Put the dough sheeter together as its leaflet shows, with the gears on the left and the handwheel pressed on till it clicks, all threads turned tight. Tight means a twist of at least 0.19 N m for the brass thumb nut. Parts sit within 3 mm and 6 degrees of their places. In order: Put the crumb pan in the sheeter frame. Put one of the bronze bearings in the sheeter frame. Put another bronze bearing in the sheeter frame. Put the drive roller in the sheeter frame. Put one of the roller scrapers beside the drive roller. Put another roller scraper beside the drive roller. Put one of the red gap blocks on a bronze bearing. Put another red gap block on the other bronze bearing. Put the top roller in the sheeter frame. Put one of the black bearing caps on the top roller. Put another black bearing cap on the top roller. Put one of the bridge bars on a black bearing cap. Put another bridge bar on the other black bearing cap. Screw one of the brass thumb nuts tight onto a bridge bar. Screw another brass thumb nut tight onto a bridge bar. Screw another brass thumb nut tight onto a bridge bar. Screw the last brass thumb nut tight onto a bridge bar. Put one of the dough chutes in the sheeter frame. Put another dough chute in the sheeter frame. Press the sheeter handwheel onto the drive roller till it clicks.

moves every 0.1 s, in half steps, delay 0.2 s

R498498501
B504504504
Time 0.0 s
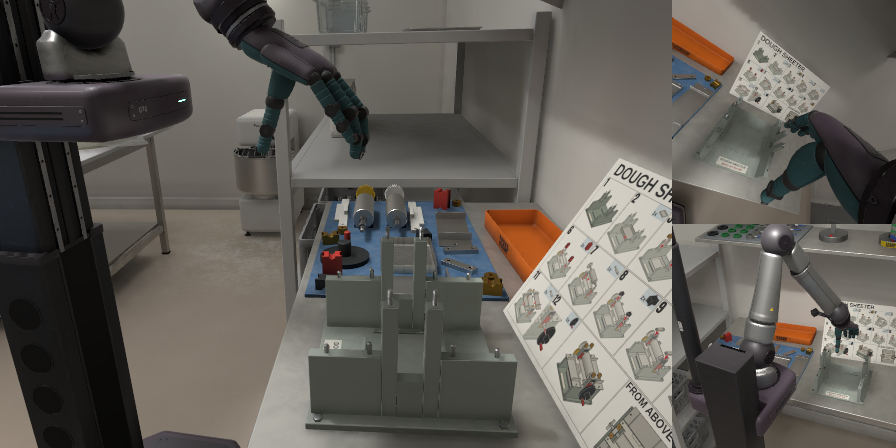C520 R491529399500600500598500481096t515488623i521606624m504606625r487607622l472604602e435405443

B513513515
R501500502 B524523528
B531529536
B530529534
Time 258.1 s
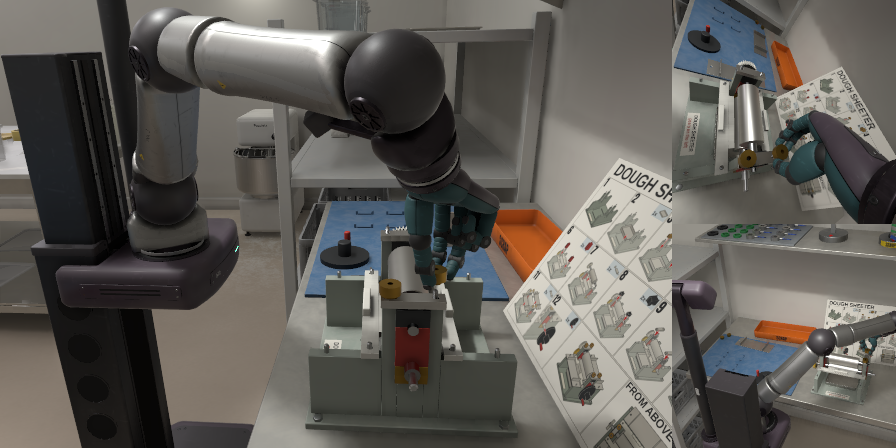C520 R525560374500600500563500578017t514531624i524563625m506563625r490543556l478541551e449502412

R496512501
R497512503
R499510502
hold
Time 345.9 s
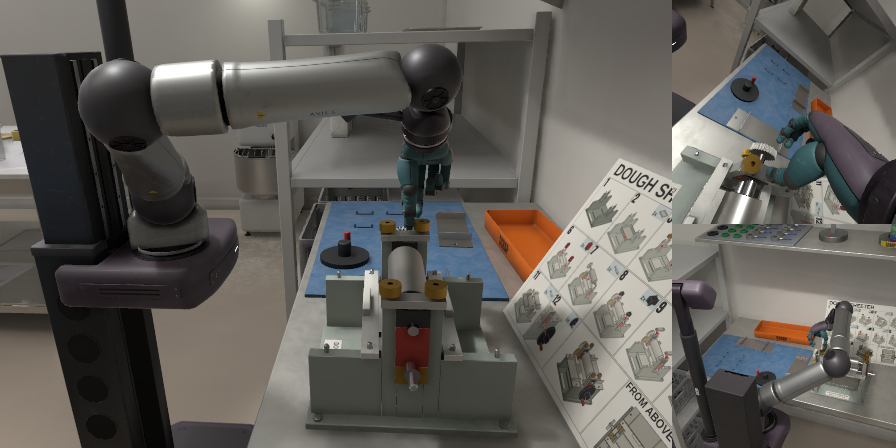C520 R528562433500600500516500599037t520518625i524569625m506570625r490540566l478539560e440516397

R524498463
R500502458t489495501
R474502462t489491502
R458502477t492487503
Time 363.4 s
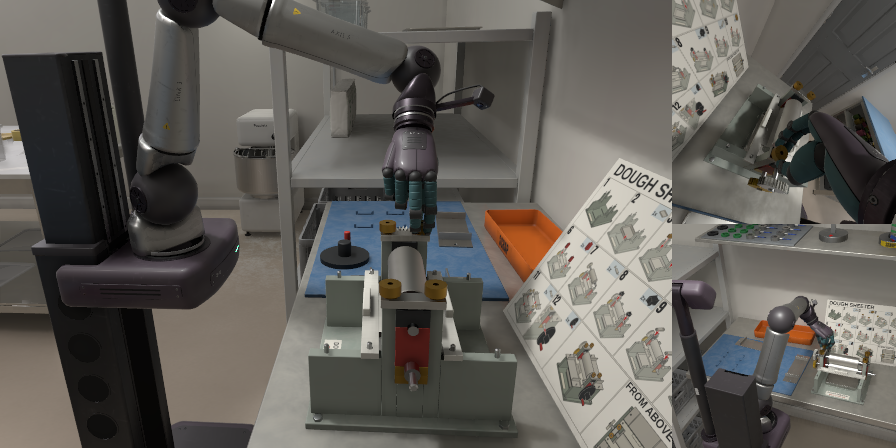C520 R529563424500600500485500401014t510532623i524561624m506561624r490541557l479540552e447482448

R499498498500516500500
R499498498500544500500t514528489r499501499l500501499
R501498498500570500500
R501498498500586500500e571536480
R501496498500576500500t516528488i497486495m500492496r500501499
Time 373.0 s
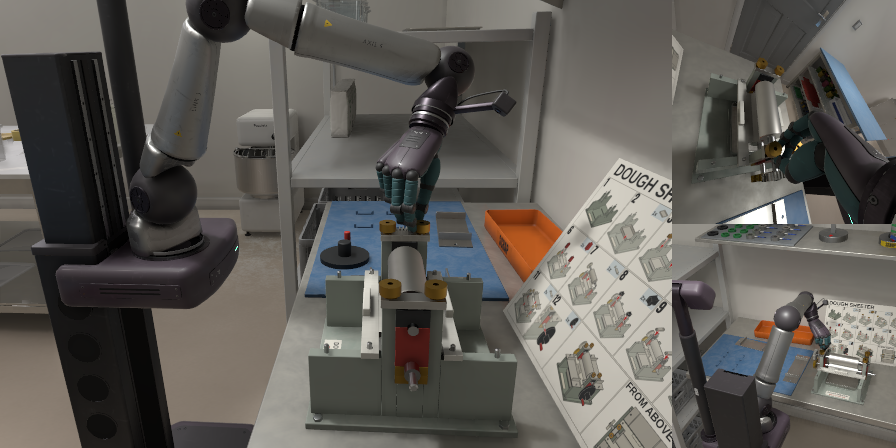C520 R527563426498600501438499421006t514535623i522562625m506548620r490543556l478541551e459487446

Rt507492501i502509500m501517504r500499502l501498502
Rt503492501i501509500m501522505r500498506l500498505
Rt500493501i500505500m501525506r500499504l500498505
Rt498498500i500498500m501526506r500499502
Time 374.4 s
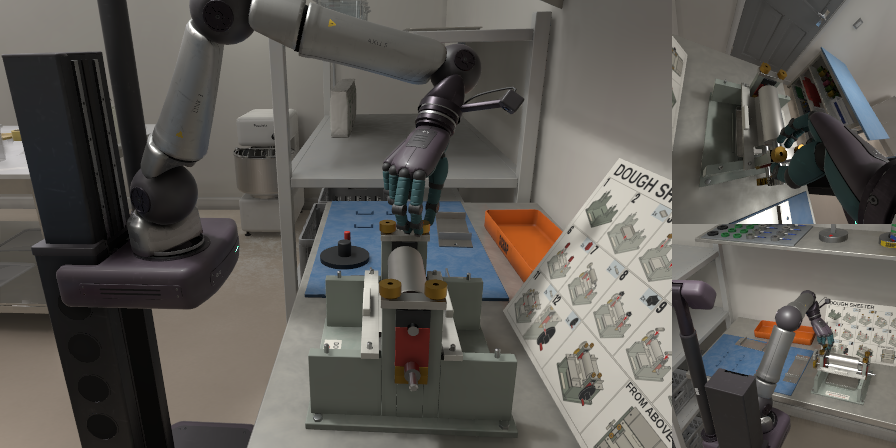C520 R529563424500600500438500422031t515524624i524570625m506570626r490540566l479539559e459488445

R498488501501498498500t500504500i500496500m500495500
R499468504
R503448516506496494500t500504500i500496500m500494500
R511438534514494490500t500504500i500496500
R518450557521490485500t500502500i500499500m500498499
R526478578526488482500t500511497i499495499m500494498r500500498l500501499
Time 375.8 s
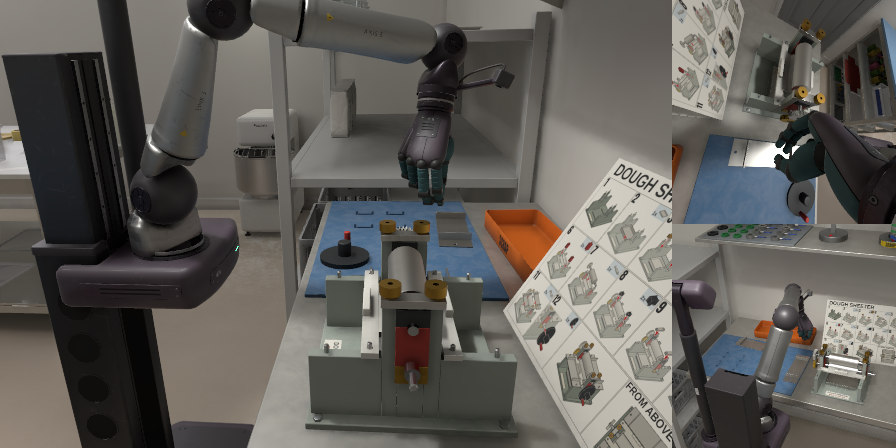C520 R543564460515594532458535416011t515535623i524561625m506561624r490540565l479539559e461488448

R544558624498480501500
R545558626492480502500
R545558626485480505500
R544558624478480505500
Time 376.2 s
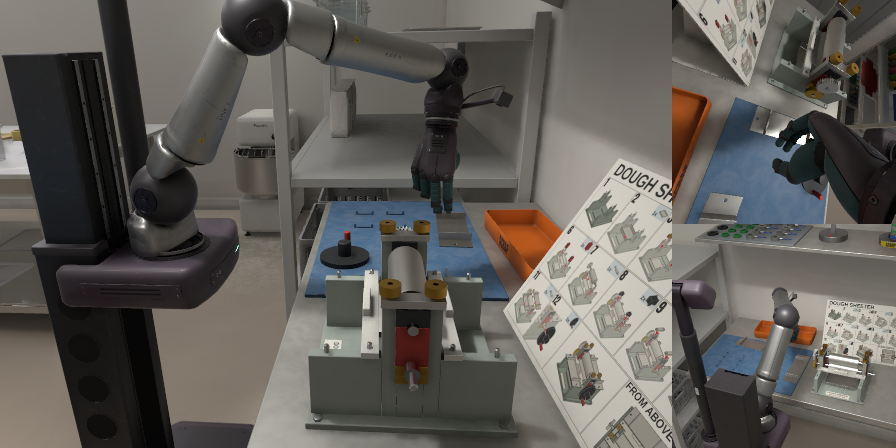C520 R551574481512593535468537412017t515531625i524562625m506562625r490540566l479539560e474495455

R543554621475480506500e582584605
R540550611472482504500e573590609
R533548594472484504500
R525548576476488503500
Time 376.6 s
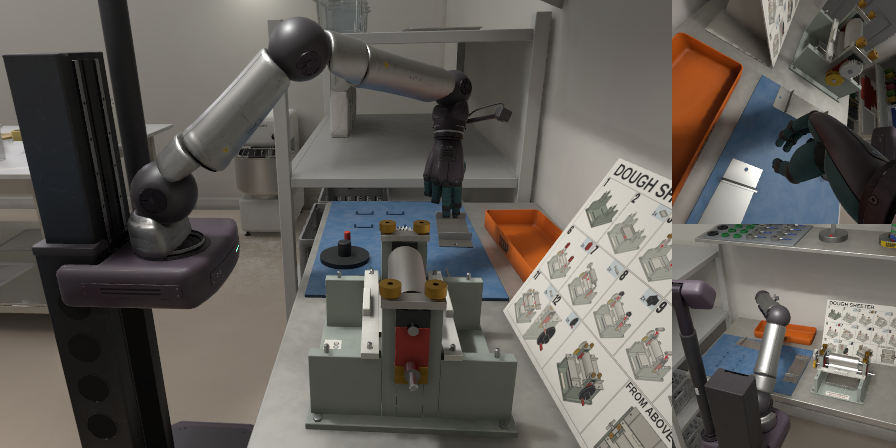C520 R559584501505597524478525406017t515531625i524562625m506562625r490540566l479539560e489508471

R517546555482492501500
R510542533487494500500
R505532517
hold
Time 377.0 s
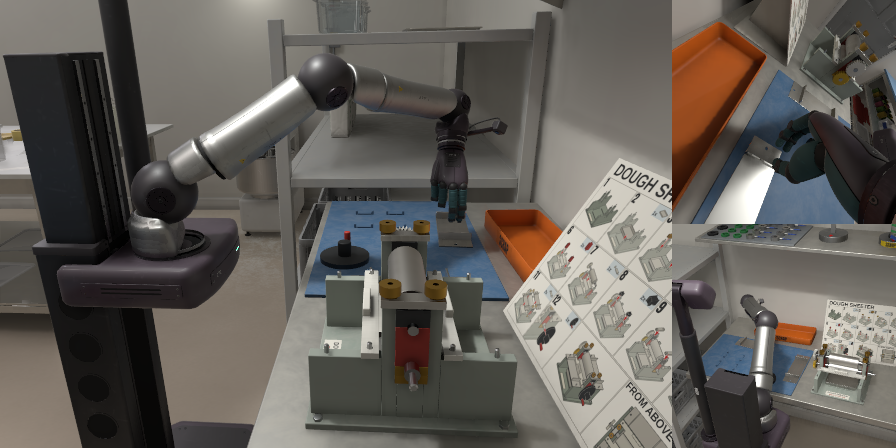C520 R563592513501599511484511402017t515531625i524562625m506562625r490540566l479539560e494520485

R499506502
R498502501500500500500
R498500499
hold
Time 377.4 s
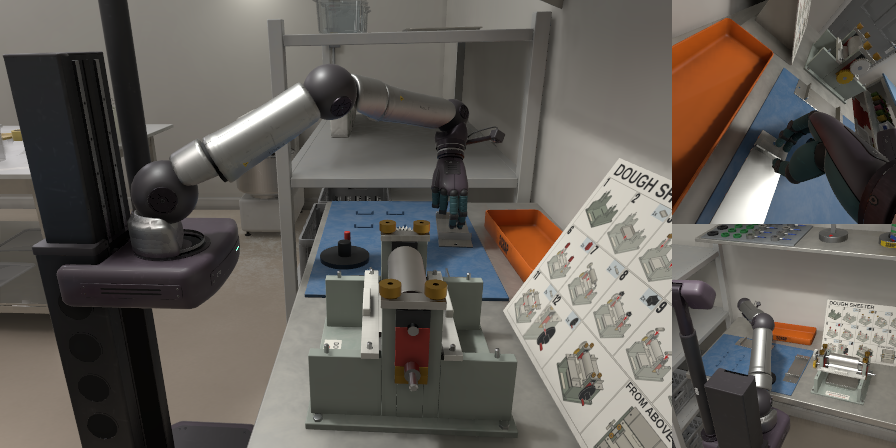C520 R564595515502600509485509401017t515531625i524562625m506562625r490540566l479539560e495522487

hold
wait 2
R498508499
R498520499
R498530499498500501500
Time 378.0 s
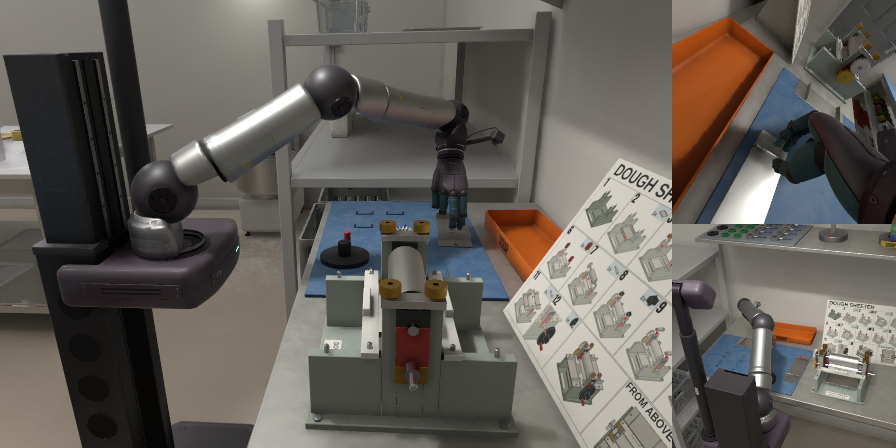C520 R564596515501600509485509401017t515531625i524562625m506562625r490540566l479539560e495522487

R498534499
R498530499
R499524498
R499514496
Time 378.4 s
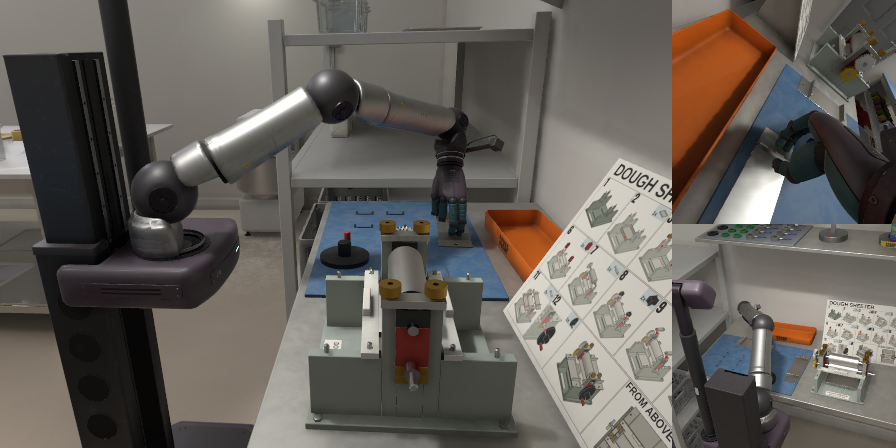C520 R564601515501600508485508401017t515531625i524562625m506562625r490540566l479539560e496524487

hold
R498500499
R498498499
hold
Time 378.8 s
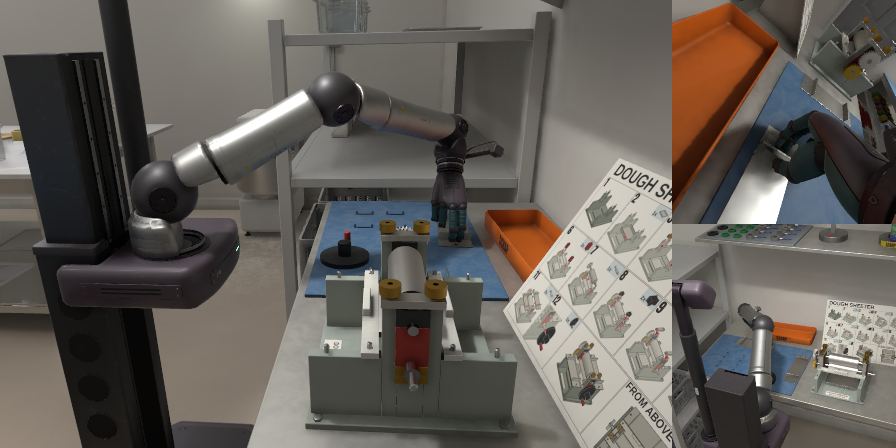C520 R564603515501600508485508401016t515531625i524562625m506562625r490540566l479539560e497525487

hold
Rt500506500i500496501m500495500
Ri500496500
Rt500506500i500495500m500495500
Rt500505500i500494500m500495500
Rt500505500m500495500
Ri500494500m500494500
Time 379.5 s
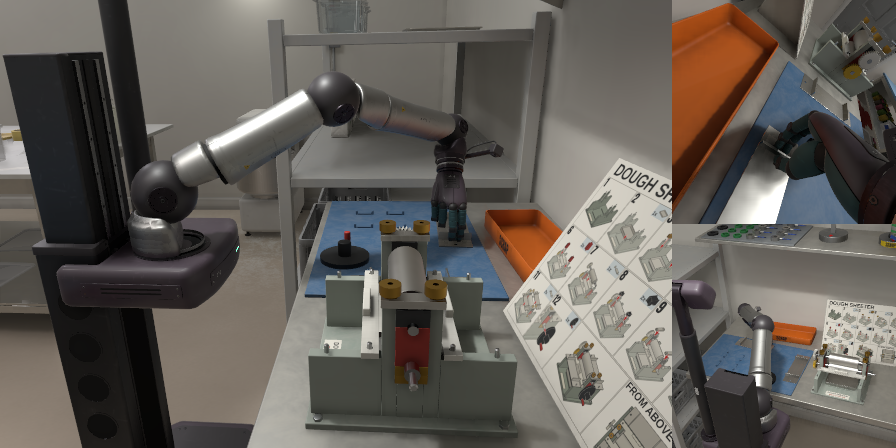C520 R564603515501600508485508401005t515537625i524558625m506557625r490540566l479539560e496525487

Rt500504498i499498499m500498499
Rt501510496i498496498m499496497r500500498l500500498
Rt502516494i498495497m499494496r500500497l501500497
Ri499494497
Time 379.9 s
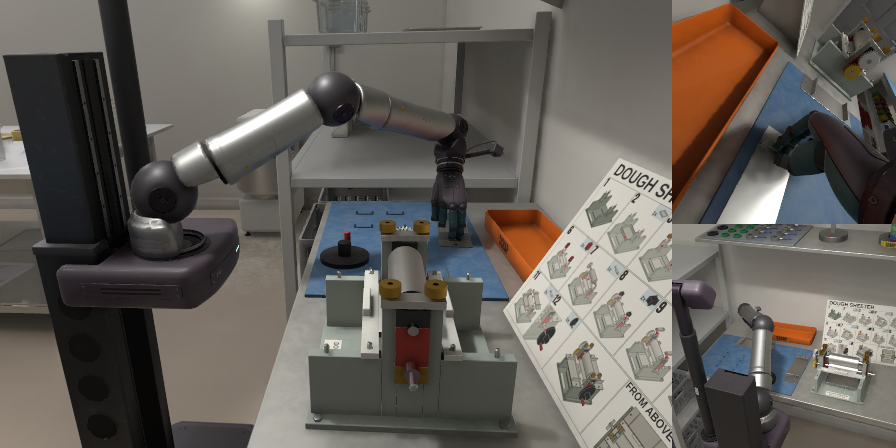C520 R564603515501600508485508401001t515538625i524554626m507554626r490540566l479539560e497525487

Rr500500497l501501497
R498496499m499493497r500500497
R498488499l500500498
R498472499r500500497l500500498
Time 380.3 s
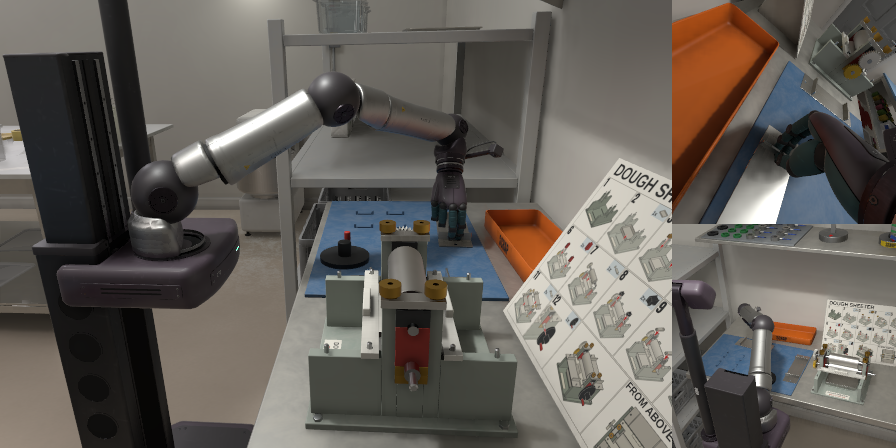C520 R564603515501600508485508401000t515540624i524554625m506554625r490540562l479540556e497525488

R499450498
R499426496m500493496r500501497l500501498e490478495
R495412485e487468485
R494408466502500499500
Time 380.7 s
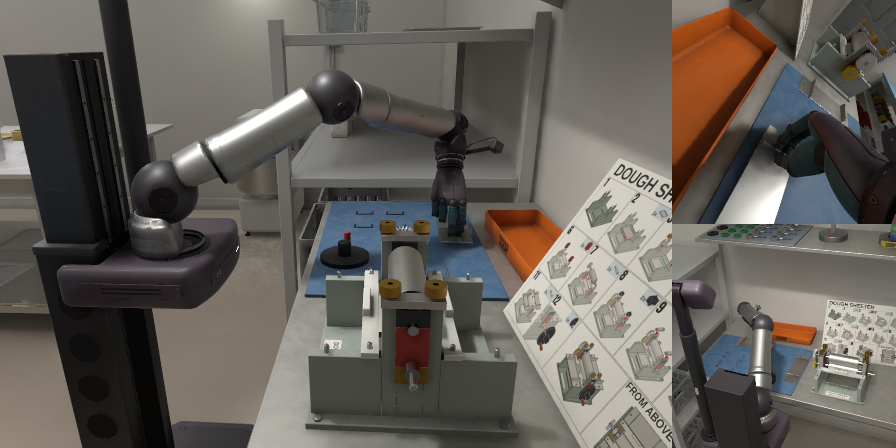C520 R564599515501600508485508401000t515539624i524554625m506554625r491540559l479540553e495522487

R489420436504500499500t501515494m500494497r499501499l500501499
R485440404506498498500
R481458376506498498500
R479468362506498500500i499495499r500501499l500501499e458436402
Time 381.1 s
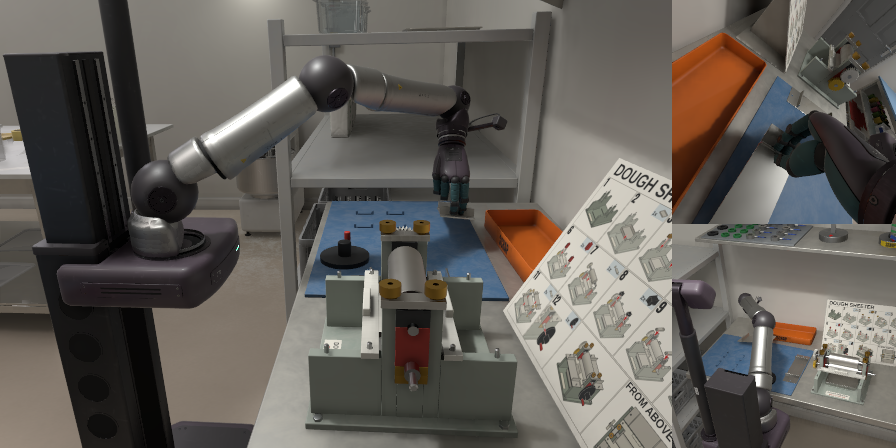C520 R563585509501600509486509401000t515538625i524553625m506553625r490541557l478541552e491513480

R477472356506500500500e454444405
R477474356506500500500e452450410
R477474356506500500500e448454418
R477474356506498500500e446458425
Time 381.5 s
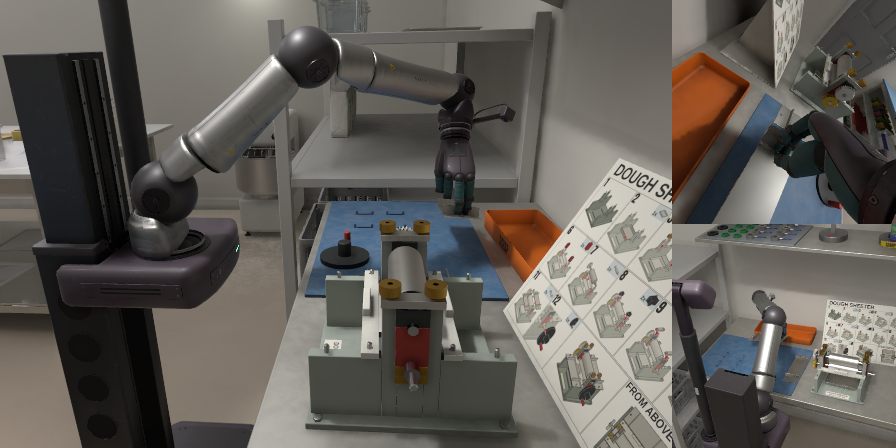C520 R560580487502599512486512402000t515538625i524553625m506553625r490542556l478542551e484503464

R477474356506498498500e445464431
R476474355506498498500e447468435
R476474355506500498500
R477474356506500500500
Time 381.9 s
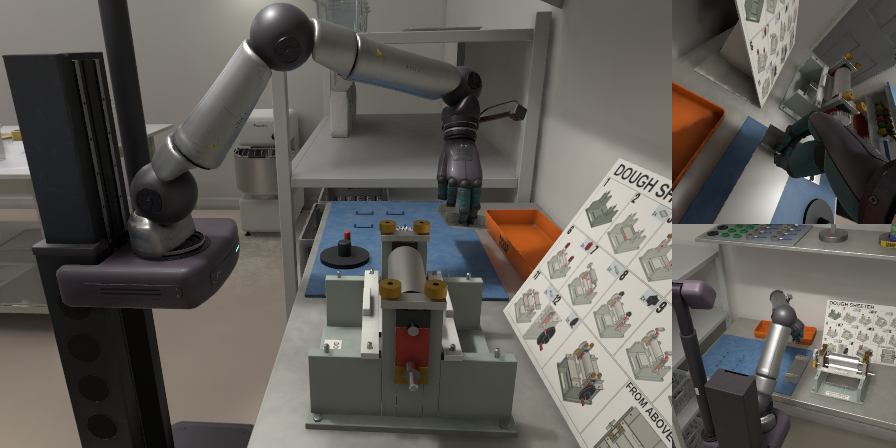C520 R557576466502599515487515402000t515538625i524553625m506553625r490542556l478542551e477497455

R477476356506500500500
R477476356506498500500e459490448
R477474356506498498500e461494447
R477474356506498498500
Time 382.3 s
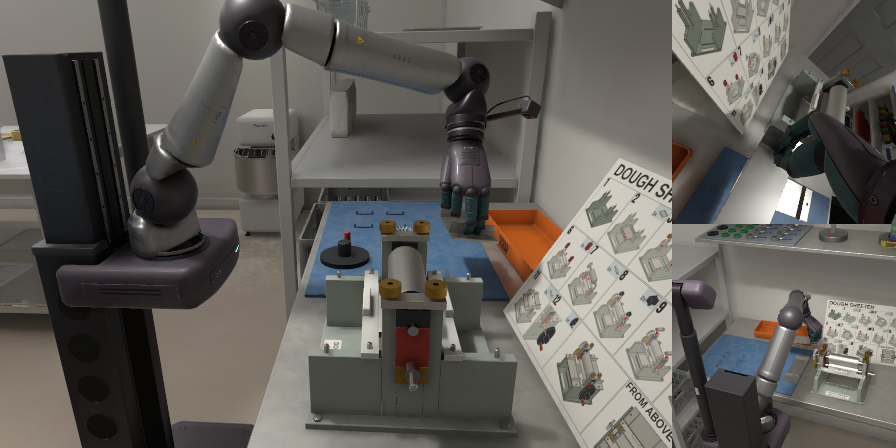C520 R553572439502598519488519403000t515538625i524553625m506553625r490542556l478542551e466493444

R477474356506500498500
R479474356506500498500
R478476358506500498500e482514449
R479476362506498498500
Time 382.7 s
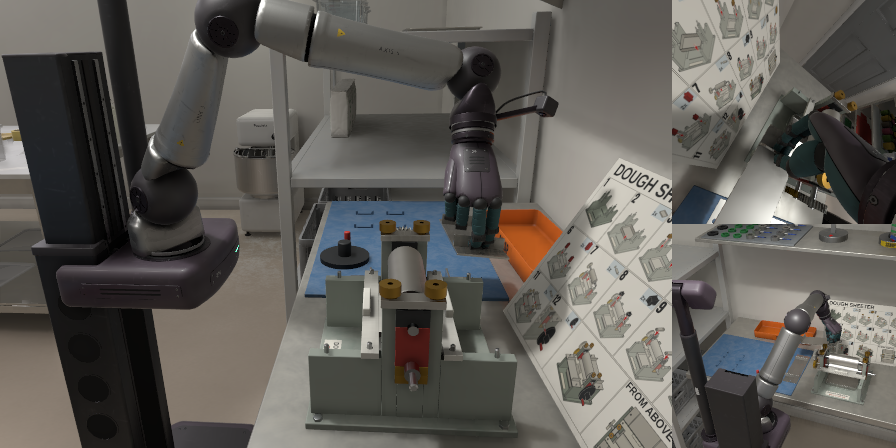C520 R549568415502597522489522403000t515538625i524553625m506553625r490542556l478542551e461492436

R479482370506498498500
R481494384506500498500
R483512405
R488528428504500499500
